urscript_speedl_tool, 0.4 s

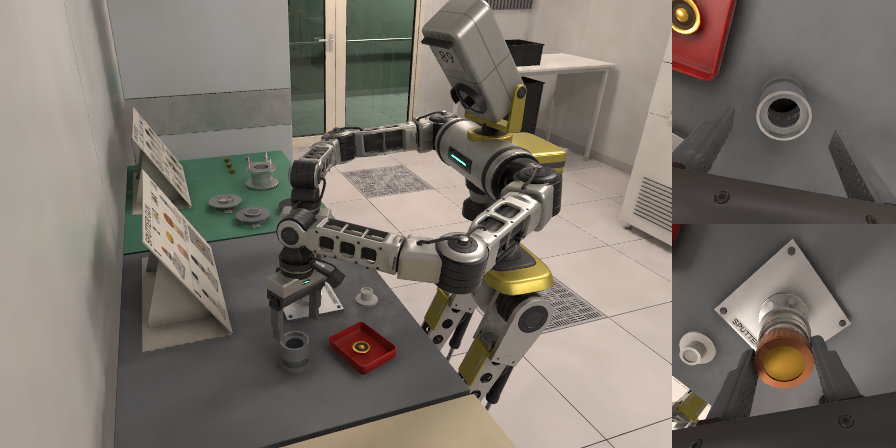R -66 613 1054, 0 100 0, -99 0 11, 47. L -75 629 821, -4 100 -2, -68 -4 -73, 86. Base. Camera 740, 0 45 90, 100 0 0

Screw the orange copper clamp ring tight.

speedl(in_tool([0.001, 0.001, 0.000, 0.01, -0.01, 2.08]), a=5) # right
rq_move(170) # right
speedl(in_tool([-0.008, 0.004, 0.015, 0.08, 0.03, -0.10]), a=5) # left
rq_move(49) # left
set_base([0.000, 0.000, 0.000])
